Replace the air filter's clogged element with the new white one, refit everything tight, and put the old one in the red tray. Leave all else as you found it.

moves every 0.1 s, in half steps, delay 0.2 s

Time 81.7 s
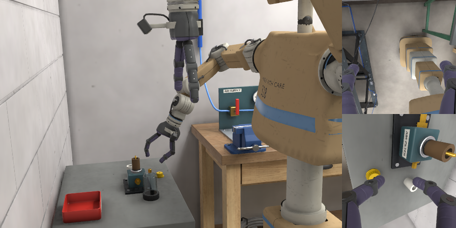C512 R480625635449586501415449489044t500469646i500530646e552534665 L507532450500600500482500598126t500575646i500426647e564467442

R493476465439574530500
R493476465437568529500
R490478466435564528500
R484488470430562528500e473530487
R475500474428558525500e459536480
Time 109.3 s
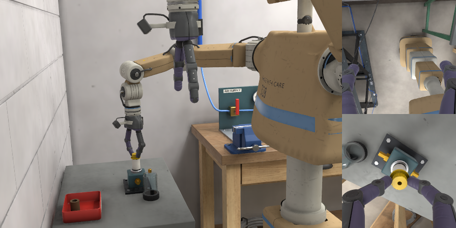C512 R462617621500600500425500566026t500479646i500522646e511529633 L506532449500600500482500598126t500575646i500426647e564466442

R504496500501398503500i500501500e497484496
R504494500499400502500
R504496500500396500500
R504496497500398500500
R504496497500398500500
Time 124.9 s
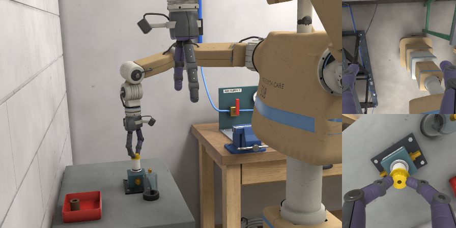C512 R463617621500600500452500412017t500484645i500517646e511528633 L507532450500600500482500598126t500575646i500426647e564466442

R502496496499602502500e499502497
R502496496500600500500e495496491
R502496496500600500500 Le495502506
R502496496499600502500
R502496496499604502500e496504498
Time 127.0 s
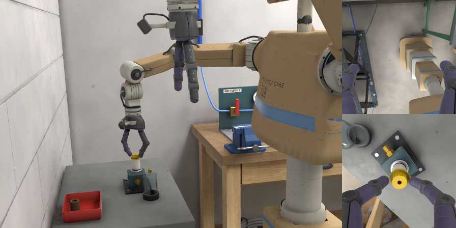C512 R463617621500600499405500532033t500475646i500524647e512528634 L506532449500600500482500598126t500575646i500426647e564466442

R501496498502398501500
R503496499500406500500
R504496500500440500500
R504496497500480500500
hold
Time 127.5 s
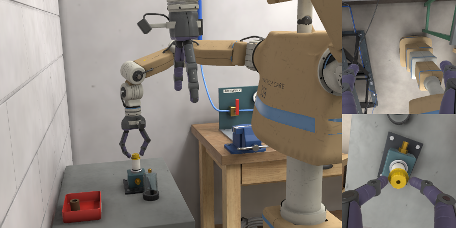C512 R462617621500600499417500445033t500475646i500525647e511525632 L506532449500600500482500598126t500575646i500426647e564466442

hold
R505498498500502500500t500504501i500495500
R505498498500504500500
Rt500504500i500495500
Rt500506500i500494500
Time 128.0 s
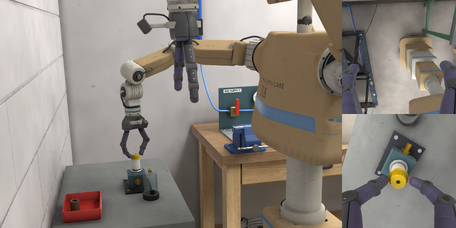C512 R463617621500600499419500442030t500476646i500523647e511525632 L506532450500600500482500598126t500575646i500426647e564466442

Rt500506500i500495500
Rt500503500i500498500
Rt500512495i500481492
R504498497500506500500t500524487i500464479e495496493
R504498497500542500500t500533480i500453467e495502496
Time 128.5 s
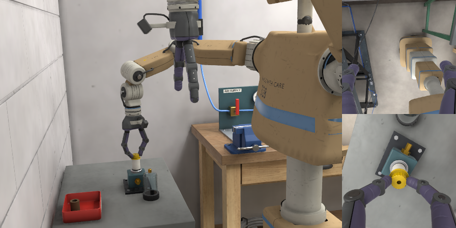C512 R463617621500600499418500443021t500481647i500519647e511525632 L507532450500600500482500598126t500575646i500426647e564466442

R504496497500582500500i500455469
R504494497500600500500t500532481i500454469
R504494497500602500500
R504496497500602500500
R505496498500600500500e497508496
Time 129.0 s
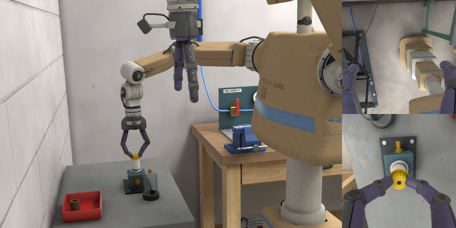C512 R463617621500600499400500501017t500483645i500517646e511526633 L506532450500600500482500598126t500575646i500426647e564466443

R505494498501602498500
R507496504501596498500
R509496504501560498500t500530483i500454468
R513496506501522498500
hold
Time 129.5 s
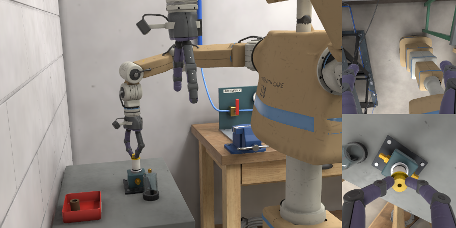C512 R461617620499600499438500579014t500486644i500516646e511530633 L506532449500600500482500598126t500575646i500426647e564466442

R517496506
Rt500522489i500464479
Rt500507497i500486495
R517496506503498499500t500499500i500501500
Rt500497500i500502500
R514498507502498496500t500496500i500503499
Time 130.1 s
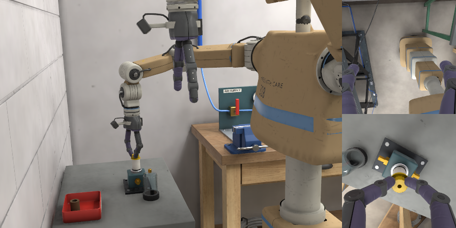C512 R461617620499600499442500582016t500485644i500517647e512530634 L506532449500600500482500598126t500575646i500426647e565466442

R510496503501496498500t500482501i500515499
R504494497500494500500t500475501i500522499
Rt500482501i500518500
Rt500493500i500508500
Rt500501500i500501500
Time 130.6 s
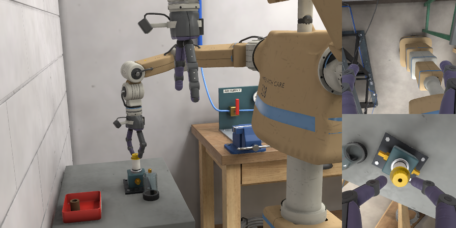C512 R463617621500600500440500580047t500468646i500531646e512530634 L507532450500600500482500598126t500575646i500426647e564466442

Ri500499500
R503492499500496500500
R504480497500472500500
R505466494500442500500e499470493
R508464488500420500500i500499500e497460496
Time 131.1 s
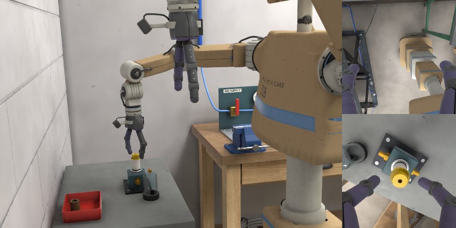C512 R463616621500600500436500577061t500462646i500539646e512529634 L507532450500600500482500598126t500575646i500426647e564466442

R512470484500410500500
R517480475500402500500
R521490466500402500500
R524498460500404500500
R526502457500402500500e495488488
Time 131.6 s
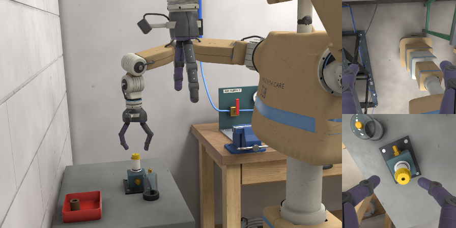C512 R465610617500600499400500506060t500462646i500538646e513521634 L507532450500600500482500598126t500575646i500426647e564466442

R526502455500402500500e495486488
R526502455500402500500e495488488
R526502457500404500500e492494485
R526502457500402500500
R526504457500400500500
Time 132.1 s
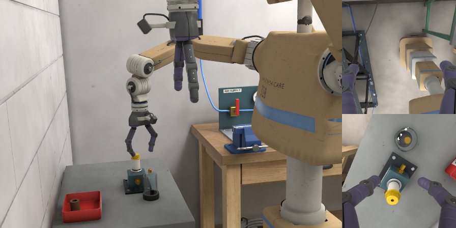C512 R471611605500600500436500423060t500462646i500538646e512518632 L507532449500600500482500598126t500575646i500426647e564466442

R524506460500404500500
R521510466500402500500
R518516473500404500500
R512522484500418500500
R506520492500440500500
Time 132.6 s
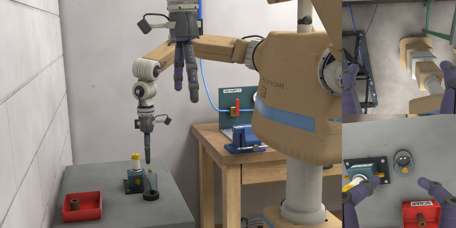C512 R477614595500600500525500403060t500462646i500538646e510517628 L507532449500600500482500598126t500575646i500426647e564466442

R504512497500464500500
hold
hold
hold
hold
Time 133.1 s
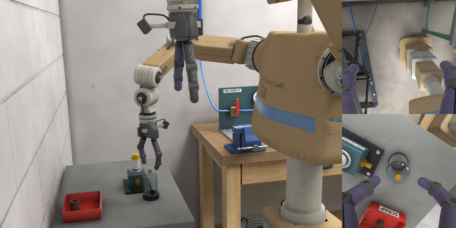C512 R478618593500600500560500420060t500462646i500538646e509519627 L507532449500600500482500598126t500575646i500426647e564466442

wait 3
R500514500t500503500i500496500
R500532500t500507499i500490499
R503540499t500503500i500496500
R503542499t500498500i500502500
R501540498e493538492
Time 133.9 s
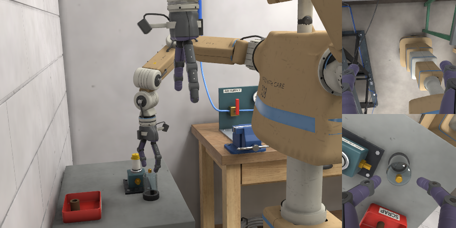C512 R477623593500600500560500420050t500466645i500533646e508523626 L507532449500600500482500598126t500575646i500426647e564466442

R503540499e496542494
R503538499e496530489
R503532499e498524490
R503516499e497514492
hold
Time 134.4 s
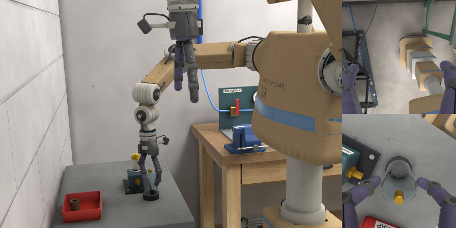C512 R477635593500600500560500420057t500463646i500536646e507531624 L507532449500600500482500598126t500575646i500426647e564466442

hold
R504496500500502500500t500505500i500495500
hold
hold
Rt500504500i500495500
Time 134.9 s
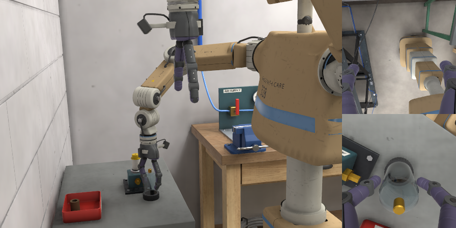C512 R477636594500600500559500419053t500465646i500535646e507532624 L507532449500600500482500598126t500575646i500426647e564466442

Rt500504500
Rt500500501i500499500
Rt500513497i500481495
R504492497500498500500t500526491i500462485
R504474497500480500500t500535484i500451474
R503452499499456502500i500453475
R502438501500430500500t500535485i500451474
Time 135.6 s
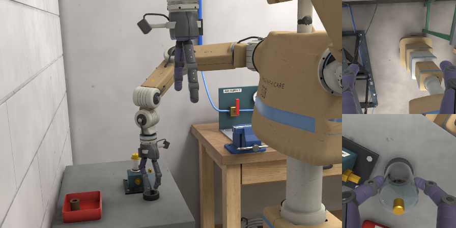C512 R478636593501600500559500420044t500469646i500530646e507531624 L507532449500600500482500598126t500575646i500426647e564466442

R501430503500410500500e505460507
R499430506500402500500
R497432510500400500500e509464509
R494430517500398500500e511462510
R492434521502400501500e509462504
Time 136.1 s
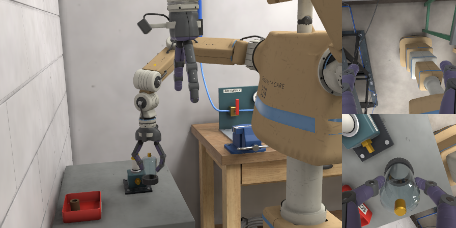C512 R477618595500600500599500486042t500471645i500530646e510518629 L507532449500600500482500598126t500575646i500426647e564466443

R487440527502400501500e509470504
R484448532501398498500e506478501
R482460538501400498500
R479466543502400501500
R477474547501400503500e502494501
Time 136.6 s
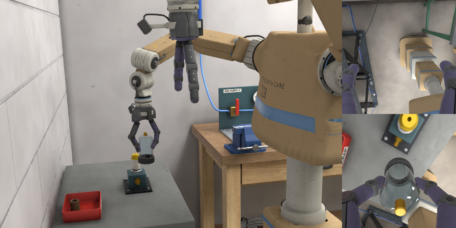C512 R473604601500600500574500567042t500471645i500530646e513511631 L507532449500600500482500598126t500575646i500426647e564466442

R474480552500398500500e498504499
R473488556500398500500e495504493
R472494553502400501500
R481506540502412501500
R491516518501432503500e492490480
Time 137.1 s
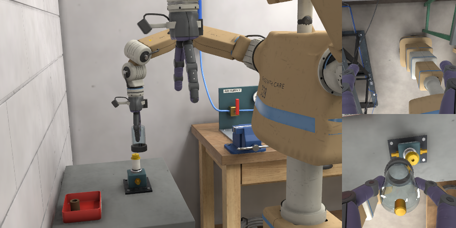C512 R465598617501600499479501598042t500471645i500530646e514509631 L506532450500600500482500598126t500575646i500426647e564466442

R499512506501462503500e496486485
Re496492489
hold
hold
R503514499
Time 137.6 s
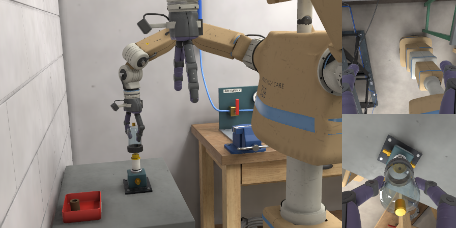C512 R463601621500600500442500581042t500471645i500530646e513506629 L507532449500600500482500598126t500575646i500426647e564466442

R502532501
R504540502500498500500
R503542499
R504542497
R504540497
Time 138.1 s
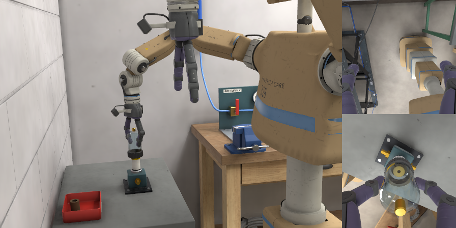C512 R462607621500600500441500581042t500471645i500530646e512510629 L506532450500600500482500598126t500575646i500426647e564466442

R504530497
R504520497
R504516500
R503512499499508502500
R504506497499546502500e500534509
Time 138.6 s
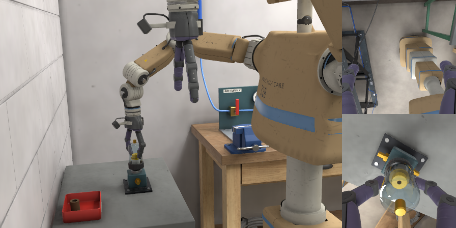C512 R462618621500600500441500581042t500471645i500530646e510517628 L506532450500600500482500598126t500575646i500426647e564466442

R504498500500584500500
R504498500500602500500
R504498500500604500500e503534504
R504498500498606499500
R506498501498606499500
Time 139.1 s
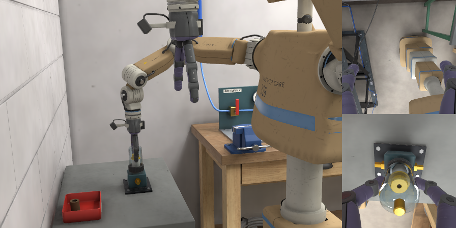C512 R462620621500600500500500600042t500471645i500530646e511525631 L506532449500600500482500598126t500575646i500426647e564466442

R507498499500604500500
R507498499500606500500
R507498499500604500500e495510496
R508498497500602500500
R508498497500604500500
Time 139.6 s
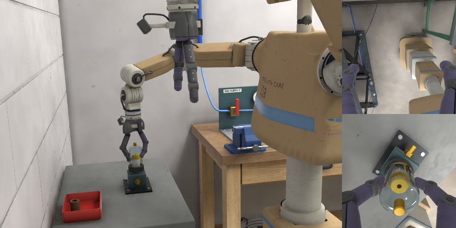C512 R462620621500600500585500553042t500471645i500530646e511529632 L506532450500600500482500598126t500575646i500426647e564466442

R506498496497606501500e497506496
R506498496497604501500 Le493502505
R506498496500604500500e495502493
R506498496500606500500
R504498495500606500500e495498491
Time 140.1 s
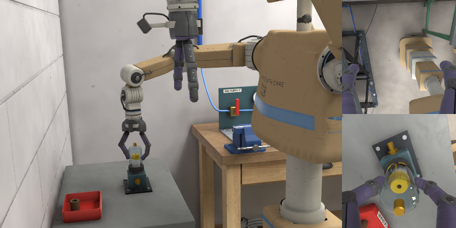C512 R463620622500600500591500458042t500471645i500529646e511531633 L507532450500600500482500598126t500575646i500426647e564466442

R504498495500606500500
R504498495500604500500e495498491
R504498495500606500500
R504498495500604500500e495506493
R504498495500606500500e497500492
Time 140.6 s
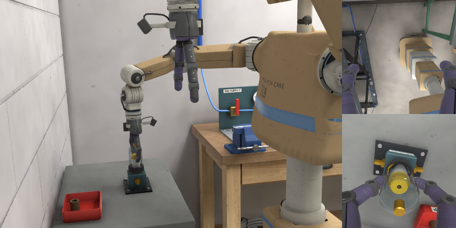C512 R463620621500600500513500401042t500471645i500530646e511530633 L507532450500600500482500598126t500575646i500426647e564466442

R503498495500606500500
R502498496500604500500e496500489
R504498497500606500500
R504498497500604500500e495502493
R504498497500606500500
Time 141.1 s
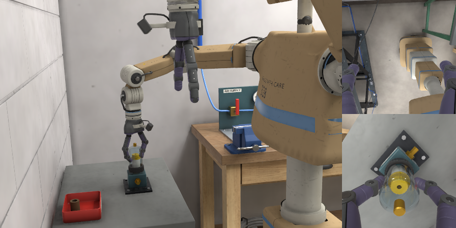C512 R463620621500600500423500436042t500471645i500530646e511531633 L507532450500600500482500598126t500575646i500426647e564466442

R503498499500604500500e495504493
R503498499500604500500
R503498499500606500500e493502492
R503498499500600500500
R503498499500582500500
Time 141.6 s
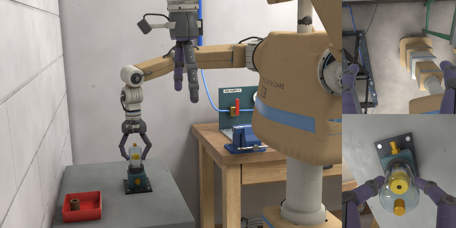C512 R463621621500600500402500521042t500471645i500530646e511531633 L507532449500600500482500598126t500575646i500426647e564466443

R504498500500558500500
R504498500500548500500
R503498499500546500500
R504498500500536500500
R504498500500518500500
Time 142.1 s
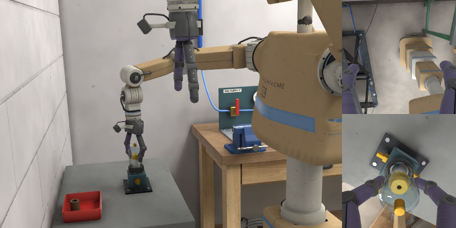C512 R462621621500600500443500582042t500471645i500530646e511533633 L506532449500600500482500598126t500575646i500426647e564466442

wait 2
Rt500528489i500458481
R504496500t500511497i500482496
Rt500499500i500501500
R505496498500492500500t500497500i500503500
R505496498500456500500t500497500i500504500
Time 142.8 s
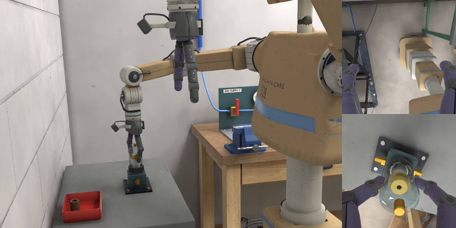C512 R462621621500600500453500588044t500470645i500530646e512535633 L506532449500600500482500598126t500575646i500426647e564466442

R504496497500416500500i500503500e495484491
R502496496500400500500
R504496497500398500500t500499500e495482491
R505496498500398500500t500499500i500501500
R503494499500398500500
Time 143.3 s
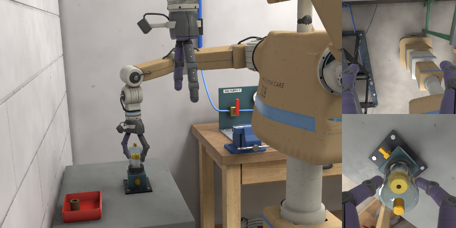C512 R462621621500600500410500544052t500466645i500534646e511532632 L507532450500600500482500598126t500575646i500426647e564466442

R503496499500396500500t500499501
R504496497500398500500t500499501
R504496497500396500500
R504496497500396500500
R504494497500398500500i500501501
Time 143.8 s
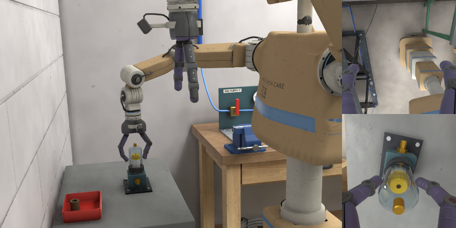C512 R462621621500600500409500458054t500465646i500535646e511529632 L507532450500600500482500598126t500575646i500426647e564466442

R505496498500398500500
R505496498500398500500
R503496499499396502500
R503496499499396502500e498502495
R505496498502396501500
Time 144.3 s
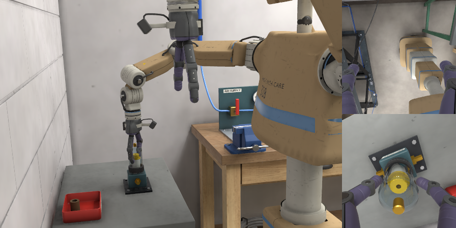C512 R462620621501600500495500400055t500464646i500536647e510525631 L507532450500600500482500598126t500575646i500426647e564466442

R505496498502396501500e496502494
R504496497500398500500
R503496499500398500500e495504493
R503496499502396501500
R504498500502396501500e495504496
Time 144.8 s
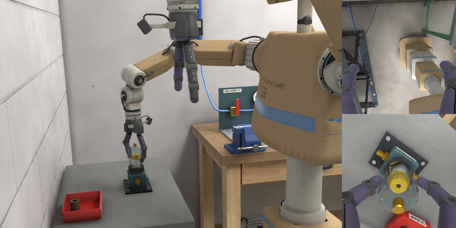C512 R463620621500600500581499441055t500464646i500536647e510525631 L507532450500600500482500598126t500575646i500426647e564466442

R504496497500396500500
R504496497500396500500e496508494
R504496497499396502500
R504496500500398500500e495502496
R503494499500396500500e494506495
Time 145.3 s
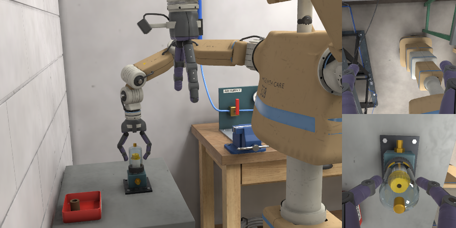C512 R462620621500600500594500535055t500464646i500536647e511525631 L507532449500600500482500598126t500575646i500426647e564466442

R504496497500396500500
R503496499500396500500e495502493
R503496499502396501500 Le493502505
R505496498500398500500
R504494497499396502500
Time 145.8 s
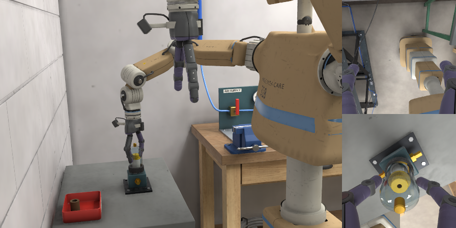C512 R462620621500600500522500598055t500464646i500536647e510525631 L506532450500600500482500598126t500575646i500426647e564467443

R504496497499402502500
R503496499500440500500
R503498499500480500500
hold
hold
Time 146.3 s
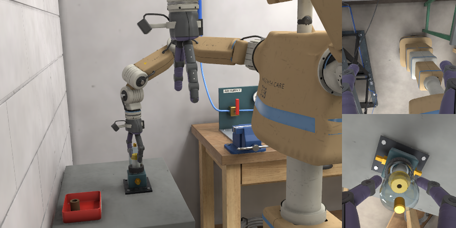C512 R462620621500600500449500586055t500464646i500536647e510522630 L507532450500600500482500598126t500575646i500426647e564466442

R505496498t500505500i500495500
R508496497500502500500
Rt500505500i500495500
Rt500505500i500499500
Rt500501499i500498499
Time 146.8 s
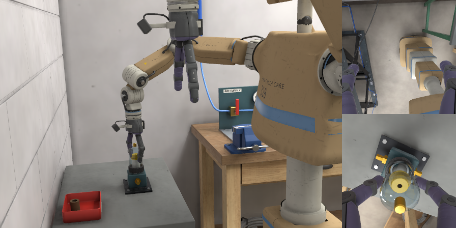C512 R463620621500600500449500586048t500469646i500533647e510522630 L506532450500600500482500598126t500575646i500426647e564466442

R504498497502508501500t500514496i500478494
R503498499502544501500t500526490i500460484
R503496499500584500500t500535485i500449474
R505496498500600500500
R505496498500604500500t500535484
R505496498500604500500
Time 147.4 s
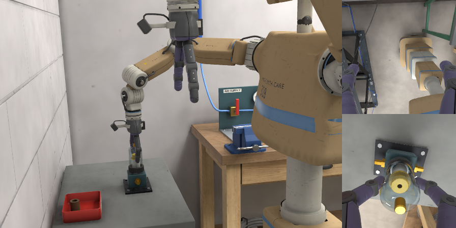C512 R463621621500600500479500598043t500471645i500530646e510523631 L506532450500600500482500598126t500575646i500426647e564466442

R505496498500604500500
R505496498500604500500
R507496499500604500500
R507496499500602500500
R507496499500602500500
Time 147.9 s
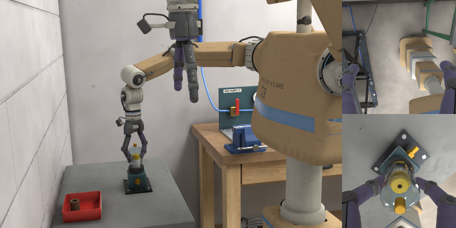C512 R462621621500600500578500563042t500471645i500530646e511529633 L506532450500600500482500598126t500575646i500426647e564466442

R507496499498602499500e496508494
R508496497498604499500
R508496497501602498500e495500488
R508496497501604498500
R508496497500604500500e494502495
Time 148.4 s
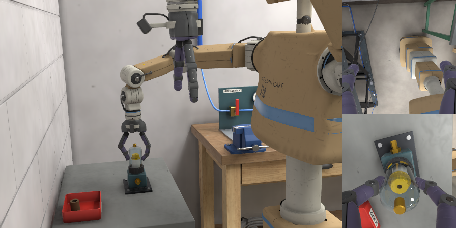C512 R462621621500600499596500471042t500471645i500530646e511530633 L506532450500600500482500598126t500575646i500426647e564466442

R508496497500602500500
R508496497498604499500e496502494
R509496495498602499500e495496493
R507496495501600498500e493500488
R507496495501604498500e493502488
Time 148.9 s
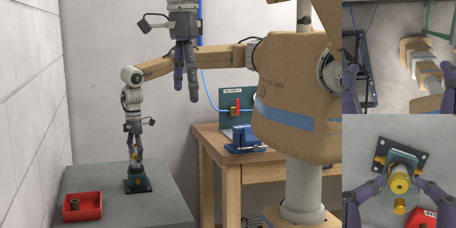C512 R462621621500600499528499404042t500471645i500530646e512530633 L506532450500600500482500598126t500575646i500426647e564466441

R507496495498604499500e495502493
R507496495498602499500e497500492
R507496495500604500500e496506494
R507496495500602500500e498504495
R505496494500604500500e495500491
